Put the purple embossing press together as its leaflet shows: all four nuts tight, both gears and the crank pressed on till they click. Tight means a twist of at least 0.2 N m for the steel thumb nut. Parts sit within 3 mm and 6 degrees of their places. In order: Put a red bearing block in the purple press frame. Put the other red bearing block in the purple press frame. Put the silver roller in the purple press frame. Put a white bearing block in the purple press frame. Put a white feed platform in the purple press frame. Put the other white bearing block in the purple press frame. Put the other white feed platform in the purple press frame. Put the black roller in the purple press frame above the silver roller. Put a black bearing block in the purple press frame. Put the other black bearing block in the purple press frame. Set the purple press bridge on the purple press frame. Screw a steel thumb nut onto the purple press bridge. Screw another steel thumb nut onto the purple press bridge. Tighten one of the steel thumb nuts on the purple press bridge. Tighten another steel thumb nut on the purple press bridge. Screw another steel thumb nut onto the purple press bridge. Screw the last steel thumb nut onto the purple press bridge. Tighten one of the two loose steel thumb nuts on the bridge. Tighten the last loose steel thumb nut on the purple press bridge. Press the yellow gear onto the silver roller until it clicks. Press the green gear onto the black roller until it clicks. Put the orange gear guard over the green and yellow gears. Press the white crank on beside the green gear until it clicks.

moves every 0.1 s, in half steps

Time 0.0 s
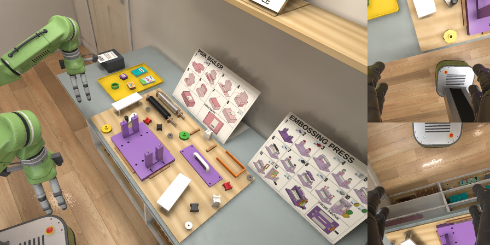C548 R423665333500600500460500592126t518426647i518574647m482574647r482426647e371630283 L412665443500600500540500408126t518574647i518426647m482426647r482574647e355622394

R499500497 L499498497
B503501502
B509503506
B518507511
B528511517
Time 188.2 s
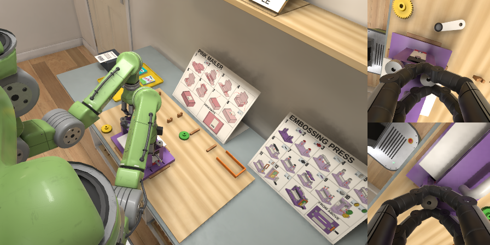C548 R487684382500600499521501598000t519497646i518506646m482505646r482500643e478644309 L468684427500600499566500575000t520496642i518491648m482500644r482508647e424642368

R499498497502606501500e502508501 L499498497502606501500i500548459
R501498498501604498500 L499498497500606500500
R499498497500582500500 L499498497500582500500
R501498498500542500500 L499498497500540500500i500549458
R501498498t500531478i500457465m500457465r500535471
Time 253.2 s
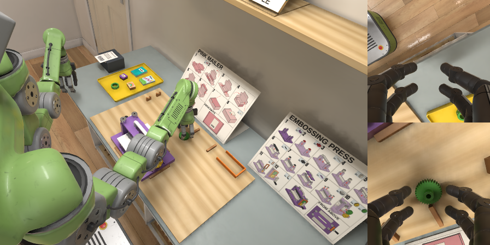C548 R524709428507600502475500597050t518467647i518533647m482534647r482467647e487653357 L384694475500600499485501599034t519525647i518475647m482475647r482525646e392655402

hold
R499514497
R499528497
R499530497
R501522498
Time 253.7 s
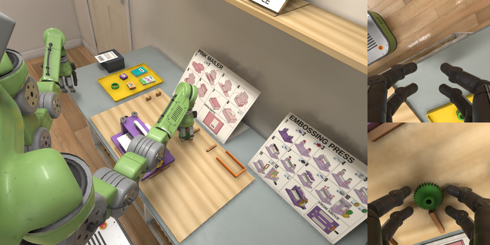C548 R524714428506600501475500597050t518467647i518533647m482534647r482467647e487655357 L384694475500600499485501599034t519525647i518475647m482475647r482525646e392655402

R500512496
R500502496
hold
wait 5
R499500497t500505500i500494500m500494500r500506500
Rt500511500i500489500m500489500r500512500
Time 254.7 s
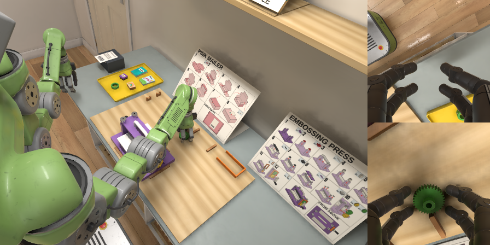C548 R524715428506600502475500597048t518468647i518532647m482532647r482468647e487655356 L384694475500600499485501599034t519525647i518475647m482475647r482525646e392655402

Rt500503500i500498500m500498500r500502500
R501502496t500510497i500485496m500485496r500515496
Rt500523491i500467486m500467486r500533486
Rt500534484i500453474m500453474r500546473
R499498497t500533483i500454472m500455472r500546471
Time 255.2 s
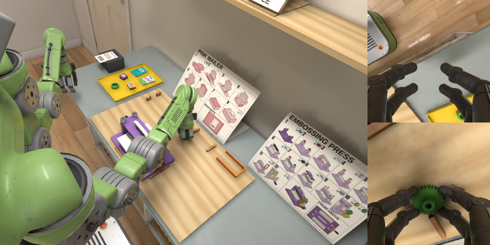C548 R525716428506600502475500597026t519479645i518521645m482520645r482479645e487655356 L384694475500600499485501599034t519525647i518475647m482475647r482525646e392655402

Rt499531484i500457474m500458475r500544473
Rt499528486i500460477m500462478r500540477
R500492496502500501500t498526488i500462480m500464481r500538480
R501470492505502504500t498525489i500463481m500465482r500537481
R502448484512510509500t498524489i500464482m500466483r500536482e508510479 Le501498503
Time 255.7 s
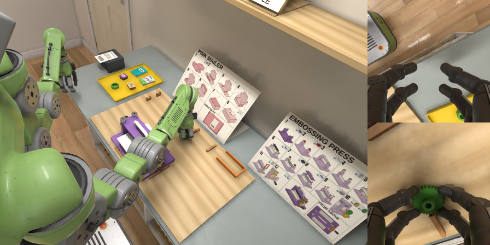C548 R524715427506600502475499597026t520479645i518521645m482520645r482479645e488656355 L384694475500600499485501599034t519525647i518475647m482475647r482525646e392655402

R506442455523522519500i500465483m500467484r500535483e512534445
R507450424533532531500t499523490i500466483r500534483
R505462404538538542500
R501474398536538547500i501466484m501468484
R495482402532536552500t499522490
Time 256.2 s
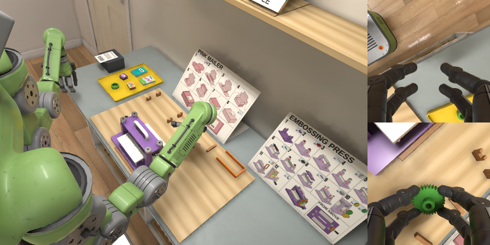C548 R525702409483593533508468594026t520479645i518521645m482520645r482479645e489668332 L384694475500600499485501599034t519525647i518475647m482475647r482525646e392654402

R489488409531534556500i501467484r501533484
R484492415530532558500i501467484m501469485r501533484
R480494420527530561500i501466484m501469485r501533484
R476496427526526563500
R472498432523524566500
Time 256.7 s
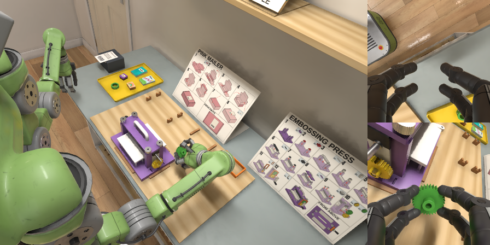C548 R520699389455563563553462576026t520479645i518521645m482520645r482479645e484675309 L384694475500600499485501599034t519525647i518475647m482475647r482525646e392654402

R467500439522520568500
R463500444522514568500
R459500449519510569500
R455498456516506566500e472514479
R454494464512504549500t498522491i501466484m501469485r501533484e466514481
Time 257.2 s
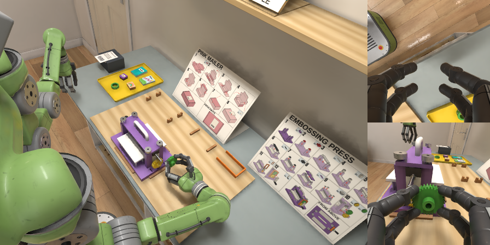C548 R510697375440519578578491562026t520479645i518521645m482520645r482479645e475678300 L384694475500600499485501599034t519525647i518475647m482475647r482525646e392654402

R455490473508500531500i501466484m501469485r501533484
R471492485505498515500i501466484m501469485r501533484
R489498494i501467484m501469485r501533484
Ri501467484m502469485r501533484
Ri502467484m502469485r502532484
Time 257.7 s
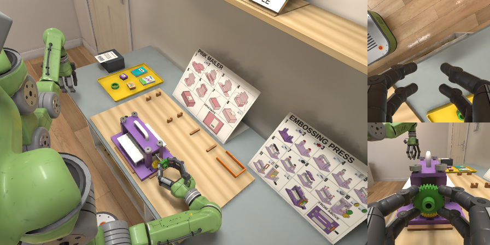C548 R504695371438507578578500562026t519479645i518521645m482520645r482479645e471679298 L384694475500600499485501599034t519525647i518475647m482475647r482525646e392654402

R499498497i502467485m502469486r502532485
Ri502468485m502470486r502532485
R496498500502500501500t499522491i502468485m502470486r502532485
R493500506503500503500i502468485m502470486r502532485
R492502510i502468485m502470486r502532485
